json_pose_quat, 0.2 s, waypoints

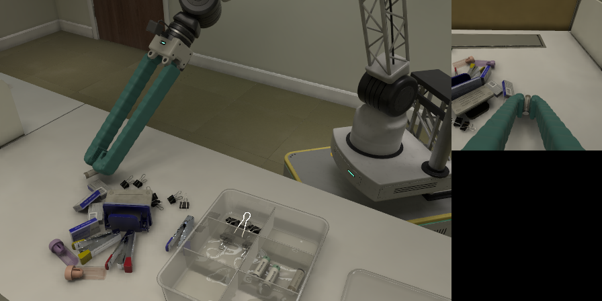R 1000 376 52, 63 38 -68, 52 -85 0, 11. Camera 900 1154 592, -18 -80 -57, -98 22 0
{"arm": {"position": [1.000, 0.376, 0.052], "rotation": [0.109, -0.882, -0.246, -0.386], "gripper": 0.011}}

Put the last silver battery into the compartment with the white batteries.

{"arm": {"position": [0.993, 0.384, 0.094], "rotation": [0.110, -0.883, -0.253, -0.380], "gripper": 0.007}}
